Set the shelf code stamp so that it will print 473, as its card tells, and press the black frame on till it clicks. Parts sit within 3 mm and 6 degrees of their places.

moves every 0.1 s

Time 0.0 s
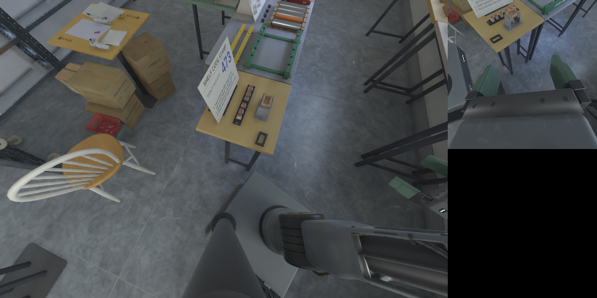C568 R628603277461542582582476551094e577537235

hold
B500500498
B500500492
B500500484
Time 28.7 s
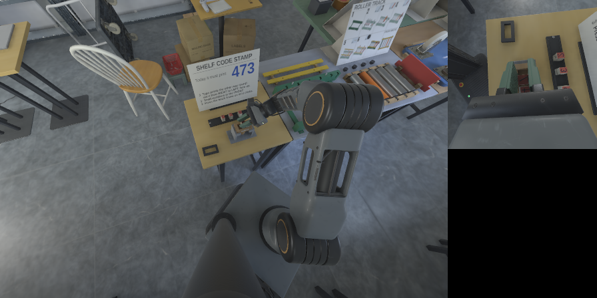C568 R519653344421558481468486594021e556563296

R502502498499500499500
R501502499495500498500
R499504502491500497500
R499505504492500497500
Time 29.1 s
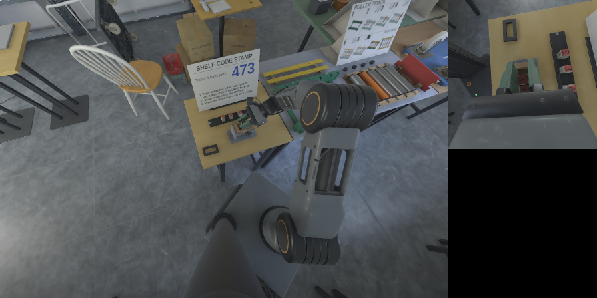C568 R519654344423559476468496594021e556564297

R500504503494500498500
R501503501
R501502501
hold
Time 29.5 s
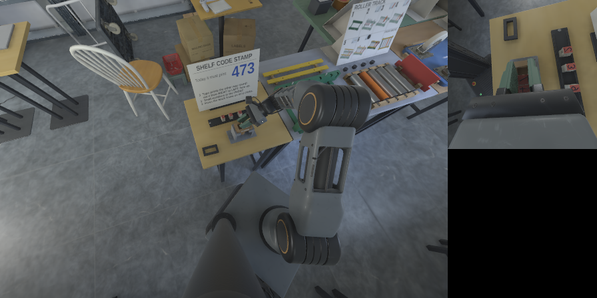C568 R520655345423559474468499595021e555567299

R501500500
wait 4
R500500500499500500517
hold
hold
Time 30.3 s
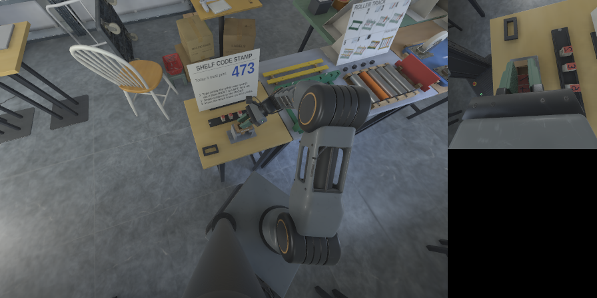C568 R520655345423558474468500595025e555567299

hold
hold
hold
R500496500
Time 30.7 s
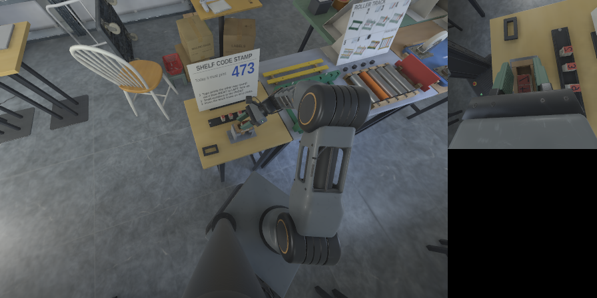C568 R520655345423558474468500595038e555567299

R500490500
R497484506
R492480516
R485482530
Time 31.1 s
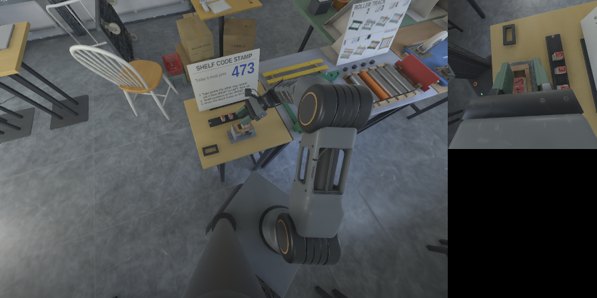C568 R517648350423559474468500595038e554565298

R479492541
R477506545
R477519543501501500500
R483530532
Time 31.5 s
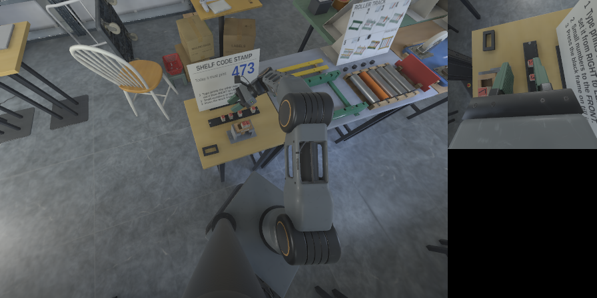C568 R509650366424559473467500595038e550580306

R491539517
R497537506500501500500
R500527501
R500515500
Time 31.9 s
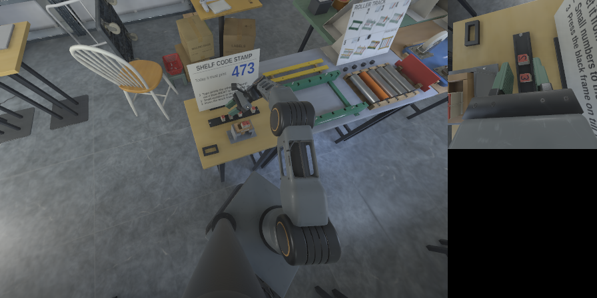C568 R506665371423559474468500595038e548594311

hold
hold
hold
R501503499
R502507499
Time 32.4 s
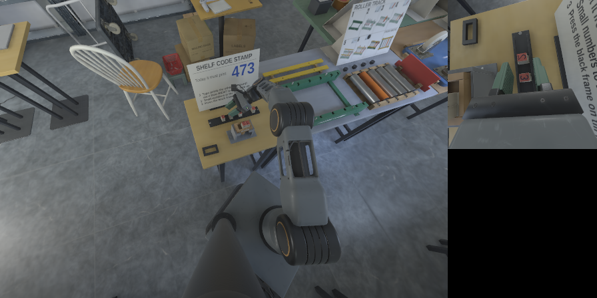C568 R506666371423559474468500595038e548595311

R502512499
R501514500
R500512500
R500508500
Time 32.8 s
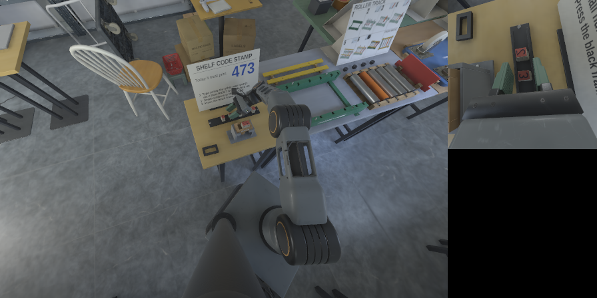C568 R507672371423559474468500595038e549599312

R500504500
hold
hold
R500500499500499500474
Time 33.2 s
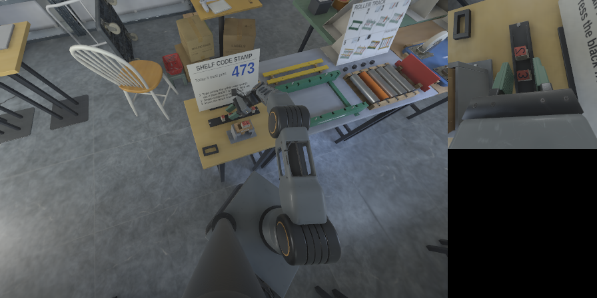C568 R507673371423559474468500595038e549599312

hold
hold
hold
hold
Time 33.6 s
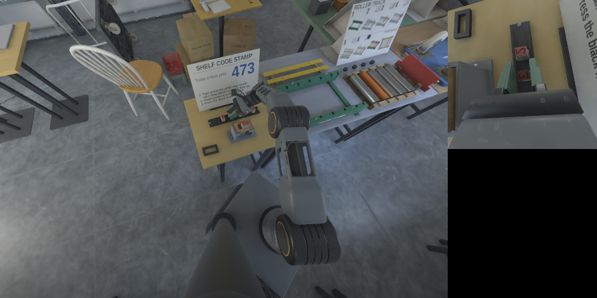C568 R507673371424559474467500595022e549600312

hold
hold
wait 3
R501493500
R501485500
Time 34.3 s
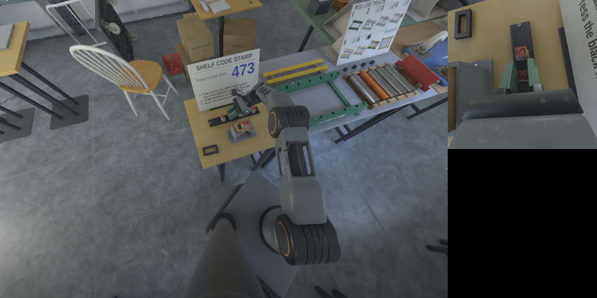C568 R507672371424559474467500595021e549599312

R500472501
R500462501500502500500
R500458500499510499500
R500461500497520497500
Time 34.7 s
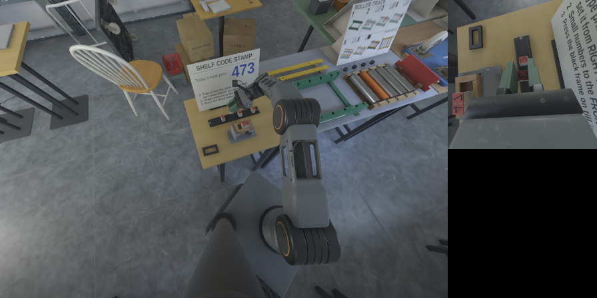C568 R507657371422559479474501597021e549586309

R501471499496527496500
R502481498495531495500
R502488498495532495500
R502492497495532494500
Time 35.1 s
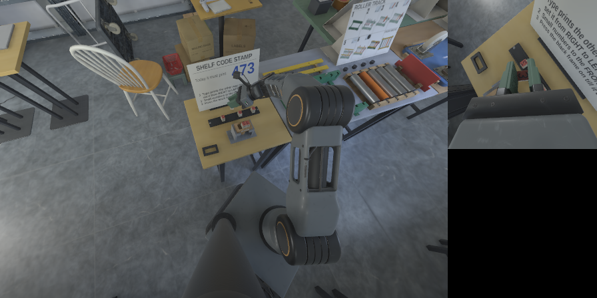C568 R507648370424564509519508598021e549566299

R503495497495531494500
R504495497496531494500
R504496496497531494500
R504497496497530494500
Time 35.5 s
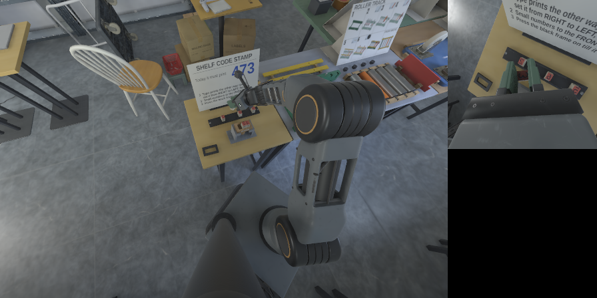C568 R508646369438570535557511581021e546554288

R505498496497529495500
R505499496498529495500
R505499495499529494500
R505499495500528494500
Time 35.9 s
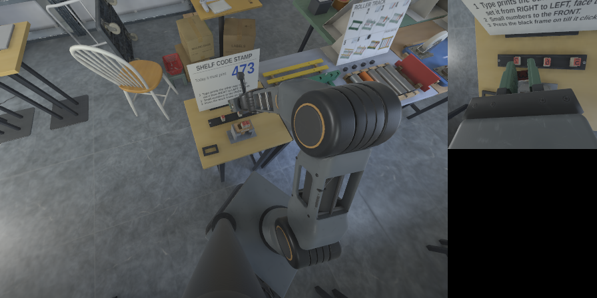C568 R511645367463576554587508548021e541549281

R505499495500528495500
R505500495500528495500
R505500494501528495500
R505500493502528494500
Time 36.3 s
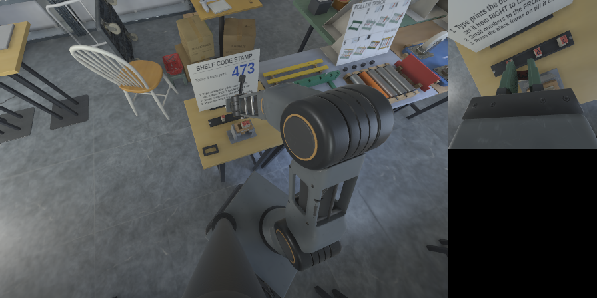C568 R513645365498577563600501502021e536548277

R505500493502528494500
R505500493502528495500
R505500492503528495500
R505500491504529494500
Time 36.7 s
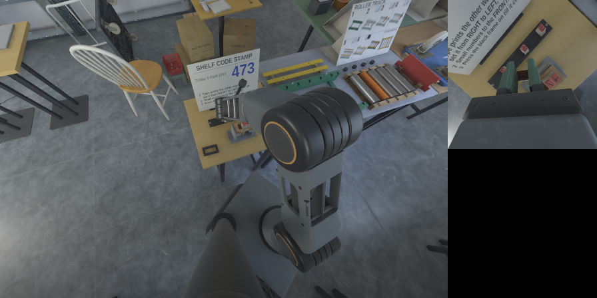C568 R515645361531574560592494460021e529550278

R505500490504530493500
R505500489504530493500
R506500487504530493500
R506500485504529493500
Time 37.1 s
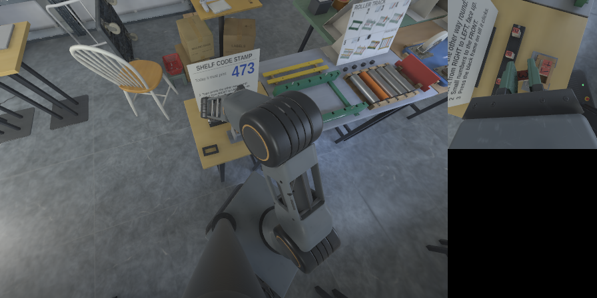C568 R517645357558568546568491428021e522557282

R507500481502528492500
R507501478501524492500
R506502482500515494500
R505504488499507497500
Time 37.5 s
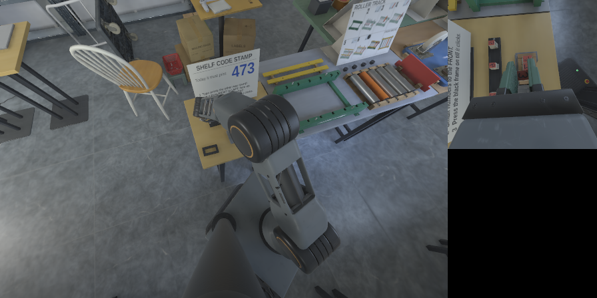C568 R520646348578559520534487407021e518562285

R503503494
hold
R500500500500500500500
hold
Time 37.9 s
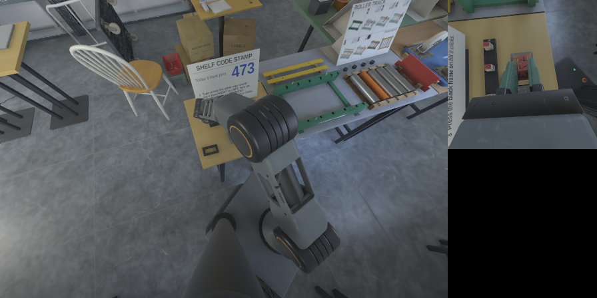C568 R521647346579558518531486406021e518563285

hold
R500503500
R500506499
R501508499
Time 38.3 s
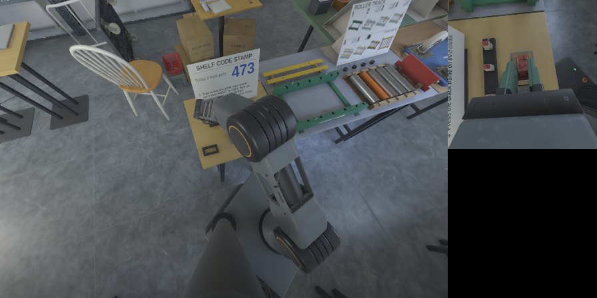C568 R521648346579558518531486406021e517563286

R502508500
R503508501
R504507501
R503507501
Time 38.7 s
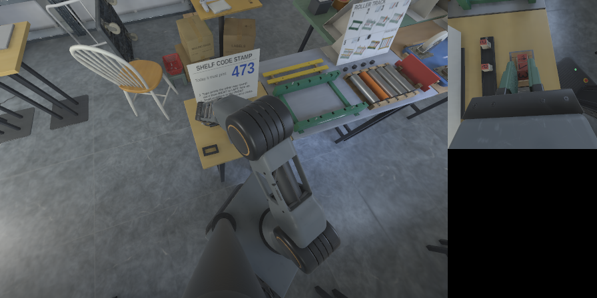C568 R522652346579558518531486406021e517565287

R501508501
R500505502501500500500
R499502502502500500500
R500502500505500502500
